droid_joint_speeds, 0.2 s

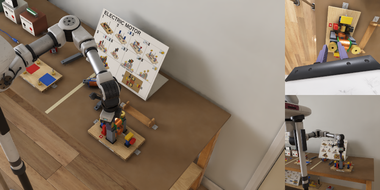R joints 1 95 93 116 87 85 133, 472 -379 946, 0 0 -100, 93 36 0, 32. Torso joints 687. Base. Camera -206 -1012 2277, 52 37 -77, 63 -78 5

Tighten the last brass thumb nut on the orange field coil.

[0.00, 0.00, 0.00, 0.00, 0.00, 0.00, 0.00, 0.67, 0.000, 0.000, 0.000, 0.00]
